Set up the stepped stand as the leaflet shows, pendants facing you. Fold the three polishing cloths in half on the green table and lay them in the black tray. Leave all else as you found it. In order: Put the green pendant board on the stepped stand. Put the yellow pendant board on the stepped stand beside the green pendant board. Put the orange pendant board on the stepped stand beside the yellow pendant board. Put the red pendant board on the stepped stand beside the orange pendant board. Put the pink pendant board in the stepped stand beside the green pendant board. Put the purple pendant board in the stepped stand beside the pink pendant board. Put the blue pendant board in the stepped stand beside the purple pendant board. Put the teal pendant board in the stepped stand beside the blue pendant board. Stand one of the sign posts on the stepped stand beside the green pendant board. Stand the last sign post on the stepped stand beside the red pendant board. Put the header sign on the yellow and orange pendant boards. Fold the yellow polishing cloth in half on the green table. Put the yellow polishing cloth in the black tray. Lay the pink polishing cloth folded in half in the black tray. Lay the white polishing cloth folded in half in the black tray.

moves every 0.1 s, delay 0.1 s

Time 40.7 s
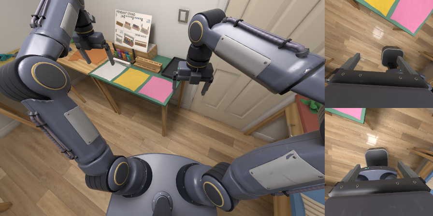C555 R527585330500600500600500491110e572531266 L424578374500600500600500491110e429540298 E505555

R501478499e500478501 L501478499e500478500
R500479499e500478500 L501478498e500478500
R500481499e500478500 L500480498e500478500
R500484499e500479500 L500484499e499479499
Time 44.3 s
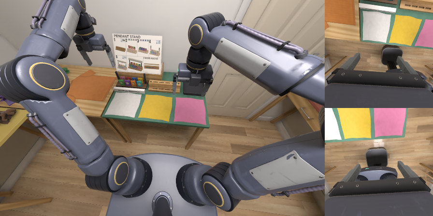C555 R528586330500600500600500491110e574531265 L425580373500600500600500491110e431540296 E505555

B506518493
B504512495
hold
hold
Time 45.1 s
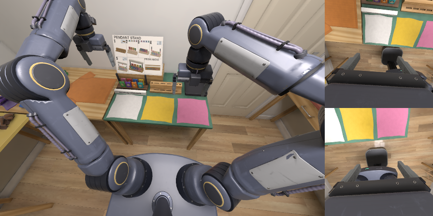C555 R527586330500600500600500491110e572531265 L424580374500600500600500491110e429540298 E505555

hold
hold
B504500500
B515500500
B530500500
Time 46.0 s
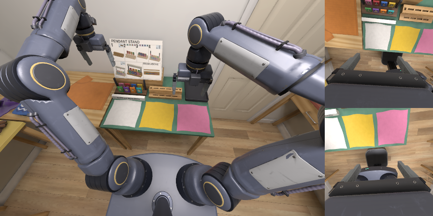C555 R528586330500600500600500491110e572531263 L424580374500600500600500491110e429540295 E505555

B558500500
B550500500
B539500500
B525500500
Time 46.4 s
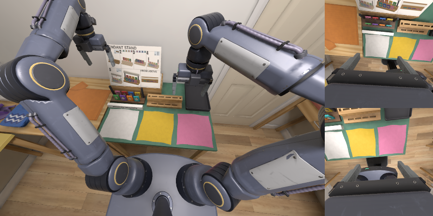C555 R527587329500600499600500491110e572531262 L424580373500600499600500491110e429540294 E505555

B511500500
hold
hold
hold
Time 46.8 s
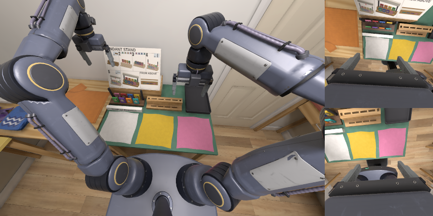C555 R527586329500600500600500491110e572531265 L424579373500600500600500491110e429540297 E505555

hold
hold
hold
hold
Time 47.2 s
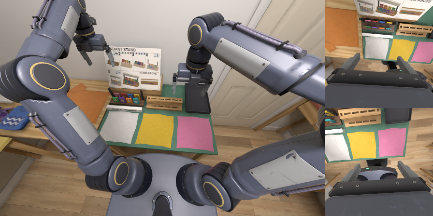C555 R528586330500600500600500491110e572531265 L424580374500600500600500491110e429540298 E505555

hold
hold
L500502500500502500500
L499505501500504500494
L497509502500507500500
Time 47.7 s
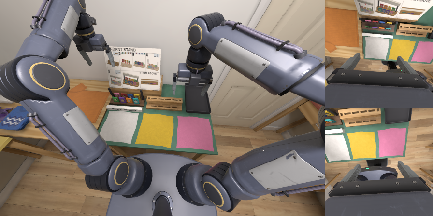C555 R528586330500600500600500491110e572531265 L424580374500600500599500490110e429540298 E505555

L496513503500509500488
L494517504500512500500
L493520505500515500493
L492523507501518500500
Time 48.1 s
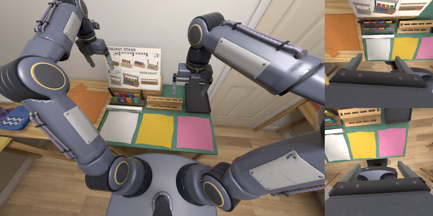C555 R528586330500600500600500491110e572531265 L423585375500600499597500477098e428541299 E505555

L492526508501519500492
L492526508500519500500
L492526508500518500493
L492526508500519500500
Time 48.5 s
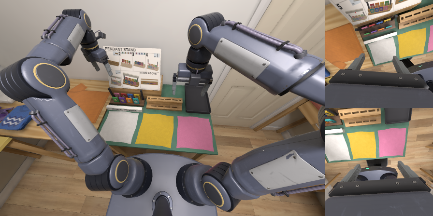C555 R528586330500600500600500491110e572531265 L419596379500600500588500452083e425544301 E505555

L492526507500519500492
L491526507501519500500
L491525508501519500493
L491525508501519500500
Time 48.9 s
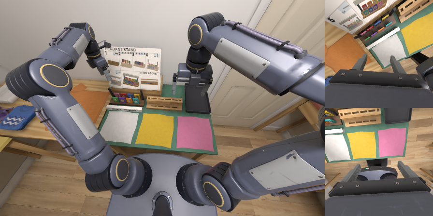C555 R528586330500600500600500491110e572531265 L415608383500600500572499430068e423547305 E505555

L491526508500519500492
L492525507500518501500
L492526508500519501493
L492526508501519500500
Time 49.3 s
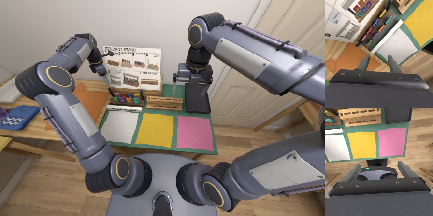C555 R528586330500600500600500491110e572531265 L412617386500600499553499415053e420551309 E505555

L491526508501519500493
L492526507500519500500
L493525507500519500492
L492526507500518500500
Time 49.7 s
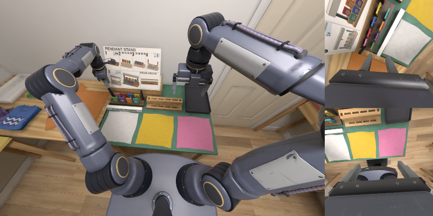C555 R528586330500600500600500491110e572531265 L408630390500600500524500403039e417557314 E505555

L493527507501518500495
L493529507501517500500
L494533507500514500500
L494537506500508500500
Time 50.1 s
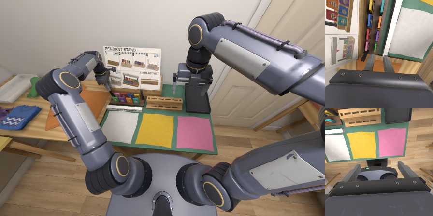C555 R528586330500600500600500491110e572531265 L405642394500600500497500400026e415564318 E505555

L495541506
L496537504
L498530503
L499519502
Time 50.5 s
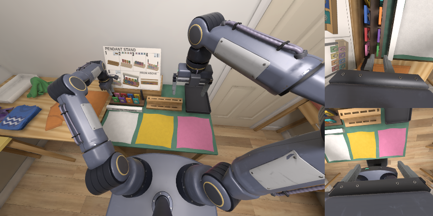C555 R528586330500600500600500491110e572531265 L402658396500600499490499400026e413573323 E505555

L500513501
L500505500
hold
hold
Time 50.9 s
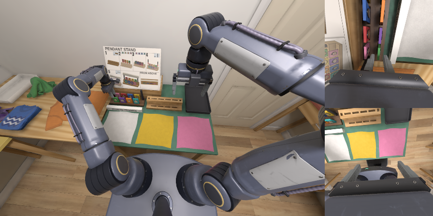C555 R528586330500600500600500491110e572531265 L402665397500600500490500400026e412577325 E505555

hold
hold
L501499498
L502498498
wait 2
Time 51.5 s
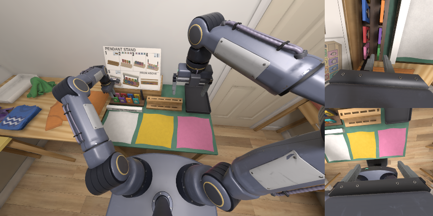C555 R528586330500600500600500491110e572531265 L402665397500600500490500400026e412577325 E505555

hold
L500503499500500500497
L500508499
L500513499
L501515499501499501500
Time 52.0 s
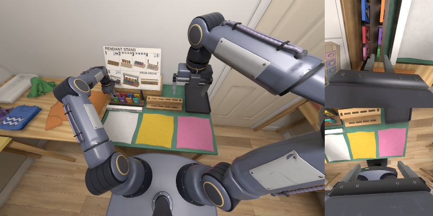C555 R528586330500600500600500491110e572531265 L402667397500600500490500400026e412577325 E505555

L501513500
L501509499
L500505499
hold
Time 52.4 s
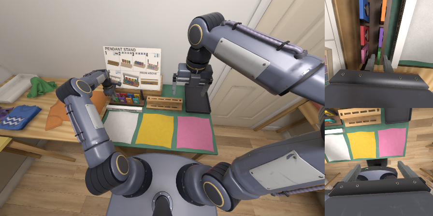C555 R528586330500600500600500491110e572531265 L402672397500600500491500400023e412580326 E505555

hold
L501498499500500500493
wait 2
L501499499
L501499499500500500493
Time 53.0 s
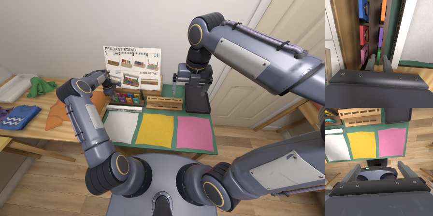C555 R528586330500600500600500491110e572531265 L402672397500600500491500400016e412580327 E505555

hold
L501499499500500500497
hold
hold
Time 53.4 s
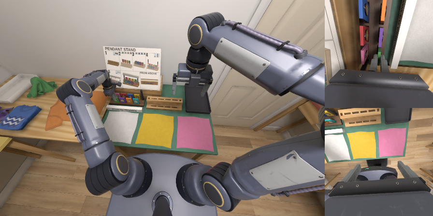C555 R528586330500600500600500491110e572531265 L402673397500600500491500400007e412580327 E505555

L500499499500500500497
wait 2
L501499499
L501498499
L501494499
L501488499
L501481499
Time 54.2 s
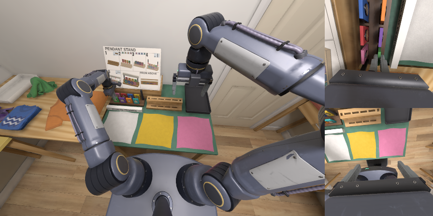C555 R528586330500600500600500491110e572531265 L402672397500600500491500400007e412580326 E505555

L501477499
L501471499
L501468499
L504461499
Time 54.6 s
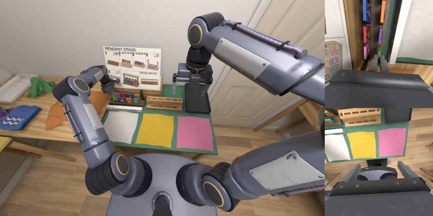C555 R528586330500600500600500491110e572531265 L402663397500600500491500400007e413576325 E505555

L511458499
L527467497
L544480496
L553491495
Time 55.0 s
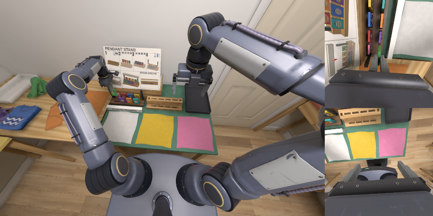C555 R528586330500600500600500491110e572531265 L407648397500600500491500400007e416568322 E505555

L555496495
L555499494
L555500494
L555499495
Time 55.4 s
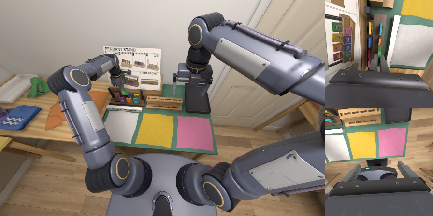C555 R527586330500600500600500491110e572531265 L429646395499600500491500400007e423562321 E505555

L556499495
L556499495
L554500495
L555499496
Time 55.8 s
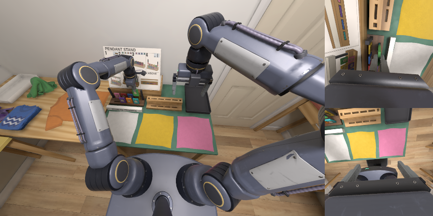C555 R527586330500600500600500491110e572531265 L452646393499600500491500400007e433559322 E505555

L554499496
L555500497
L554500498
L555500498
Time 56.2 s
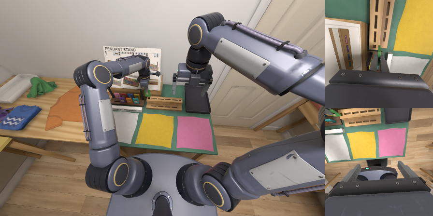C555 R527586330500600500600500491110e572531265 L474646392499600500491500400007e444560325 E505555

L554499499
L555499500
L554500500
L553500500
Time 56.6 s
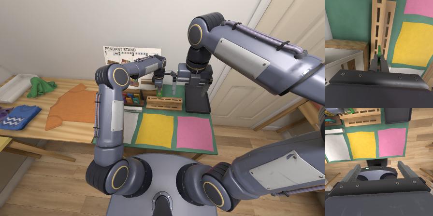C555 R527586330500600500600500491110e572531265 L495646392499600500491500400007e458564329 E505555

L551500499
L545503499
L539508499
L526515500
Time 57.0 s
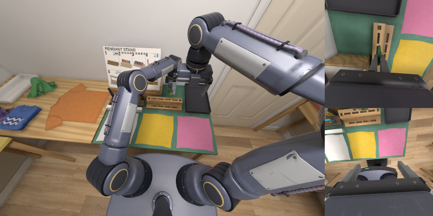C555 R527586330500600500600500491110e572531265 L519647392499600500491500400007e473572331 E505555

L514519500
L504518500
L501513499
L499506499
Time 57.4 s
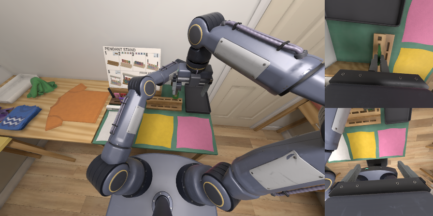C555 R527586330500600500600500491110e572531265 L526654392499600500491500400007e479579332 E505555

L499501499
hold
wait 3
L498499499
hold
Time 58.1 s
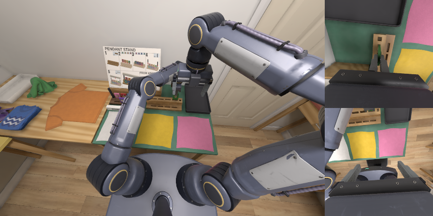C555 R527586330500600500600500491110e572531265 L526656392500600500491500400007e479580332 E505555

hold
hold
L499500499
L499502499
L499504500
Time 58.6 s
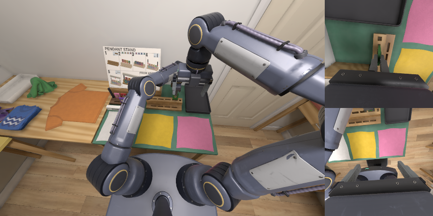C555 R527586330500600500600500491110e572531265 L526656392500600500491500400007e479580332 E505555

L499505500
L499505500
L499505499500501500500
L500505499
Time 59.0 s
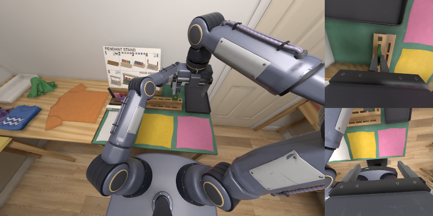C555 R527586330500600500600500491110e572531265 L526658393500600500491500400007e479581333 E505555

L500505499
L499507499
L499505499
L499505499
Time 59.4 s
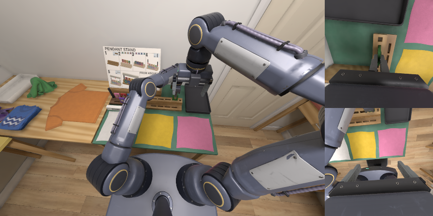C555 R527586330500600500600500491110e572531265 L526661393500600500490500400007e479582333 E505555

L499505499
L499505499
L499503499
hold
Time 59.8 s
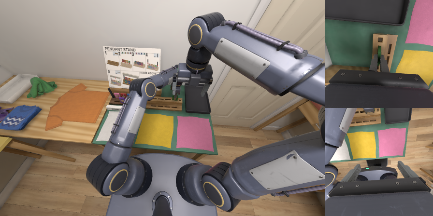C555 R527586330500600500600500491110e572531265 L526663393500600500491500400007e479583333 E505555

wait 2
L499500499
L499501499
L500502499
hold
L499499499
hold
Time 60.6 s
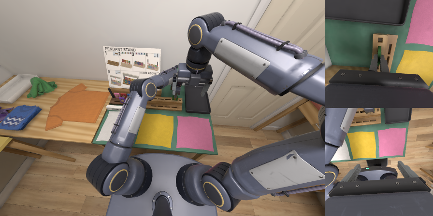C555 R527586330500600500600500491110e572531265 L526664393500600500491500400007e479583334 E505555

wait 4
L499499499500500500517
hold
hold
hold
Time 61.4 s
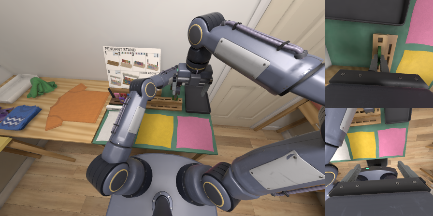C555 R527586330500600500600500491110e572531265 L526664393500600500491500400011e479583333 E505555

hold
hold
hold
hold
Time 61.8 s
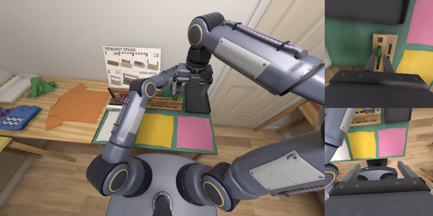C555 R527586330500600500600500491110e572531265 L526663393500600500491500400024e479583333 E505555

L500495499
L500489498
L500480498
L497475499
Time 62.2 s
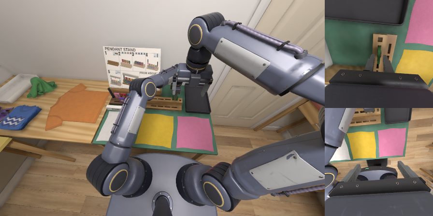C555 R527586330500600500600500491110e572531265 L526661393500600500490500400024e479582333 E505555

L488472500501500500500
L476474502
L461484504501500500500
L452495505501500499500
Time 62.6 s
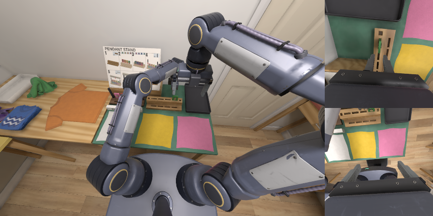C555 R527586330500600500600500491110e572531265 L519650394500600501490501400024e475575331 E505555

L448499506502500499500
L447499506
L447499505502500500500
L448500505
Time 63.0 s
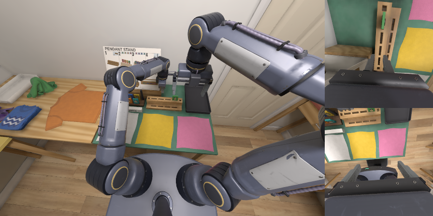C555 R527586330500600500600500491110e572531265 L498650396501600503490503401024e460568331 E505555

L448499505502500500500
L449499506502500500503
L447499506
L449500505501500500500
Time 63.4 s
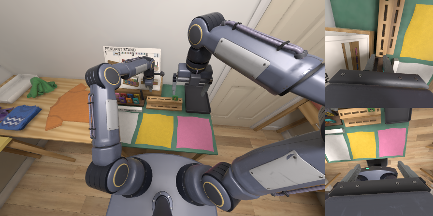C555 R527586330500600500600500491110e572531265 L479650399501600506491506401024e447564329 E505555

L449500506502500500500
L450500506
L454504505502499500500
L464512503
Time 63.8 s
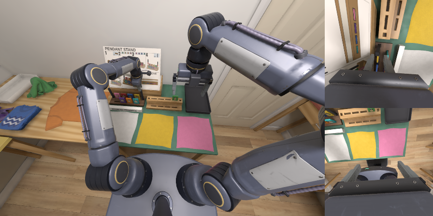C555 R527586330500600500600500491110e572531265 L455650402501600508491508401027e436564327 E505555

L475521502501500500500
L486527501
L495529500
L499526499
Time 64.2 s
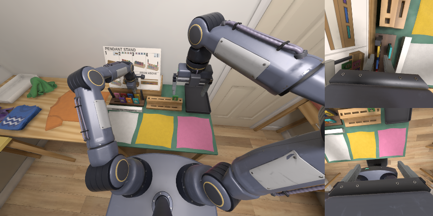C555 R528586330500600500600500491110e572531265 L446660403502600509491509401027e431567328 E505555

L501519499
L501512499
hold
L500501499
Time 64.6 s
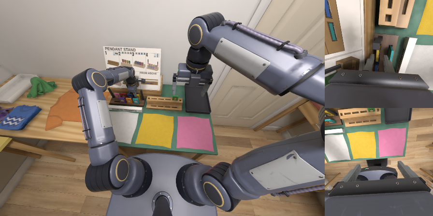C555 R527586330500600500600500491110e572531265 L446668403502600509491509401027e431571330 E505555

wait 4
L501499499
L502499499
hold
hold
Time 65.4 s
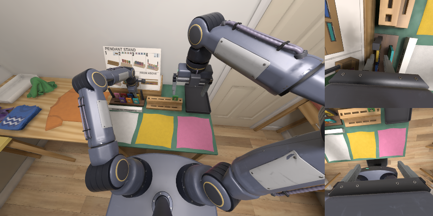C555 R527586330500600500600500491110e572531265 L446668403502600509491509401027e431572330 E505555

hold
L500501499
L500503499
L499504499
L499505499500500501500
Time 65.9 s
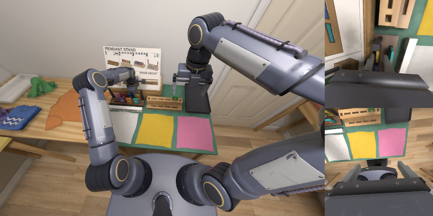C555 R527586330500600500600500491110e572531265 L446668403502600509491509401027e431572331 E505555

L500506499
L501505500
L500505500
L499505499
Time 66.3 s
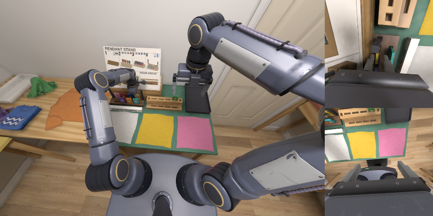C555 R527586330500600500600500491110e572531265 L446671403501600509491509401027e431573331 E505555

L499503499
L500501499
hold
hold
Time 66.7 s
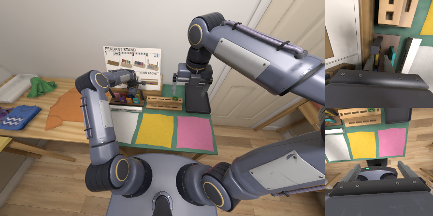C555 R527586330500600500600500491110e572531265 L446673403501600509491509401027e431574332 E505555

L500499499500500500493
hold
hold
hold
L500499499500500500493
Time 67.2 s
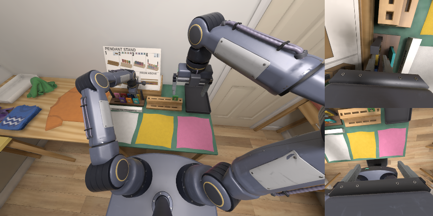C555 R527586330500600500600500491110e572531265 L446673403501600509491509401020e431574332 E505555

hold
L500499499500500500495
hold
L501499499500500500497
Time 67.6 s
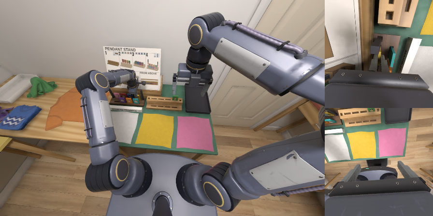C555 R527586330500600500600500491110e572531265 L446673403501600509491509401008e431574332 E505555

hold
hold
hold
L500494499
L500488499
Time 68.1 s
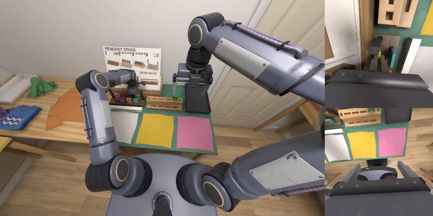C555 R527586330500600500600500491110e572531265 L446673403501600508491508401007e431574332 E505555

L500483499
L501480499
L501476498
L501469498
